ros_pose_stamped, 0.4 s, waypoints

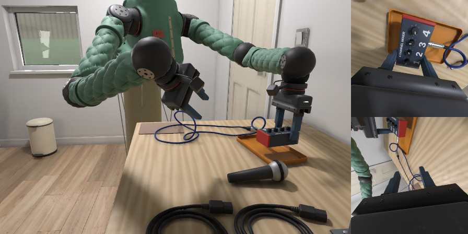R 867 -376 947, -7 77 -64, 21 -61 -76, 50. L 991 -133 852, -1 -4 -100, -92 40 0, 60. Camera 1321 -806 1098, -77 58 -28, 60 80 0
right_pose: {position: {x: 0.8668, y: -0.3764, z: 0.9467}, orientation: {x: -0.898, y: -0.108, z: -0.013, w: 0.426}}
right_gripper: {position: 0.0505}
left_pose: {position: {x: 0.9906, y: -0.1331, z: 0.8522}, orientation: {x: 0.547, y: -0.837, z: 0.014, w: 0.018}}
left_gripper: {position: 0.0597}

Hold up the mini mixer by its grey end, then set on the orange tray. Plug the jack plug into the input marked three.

right_pose: {position: {x: 0.8664, y: -0.3769, z: 0.9470}, orientation: {x: -0.898, y: -0.108, z: -0.014, w: 0.426}}
left_pose: {position: {x: 0.9905, y: -0.1339, z: 0.8471}, orientation: {x: 0.547, y: -0.836, z: 0.015, w: 0.019}}
left_gripper: {position: 0.0496}
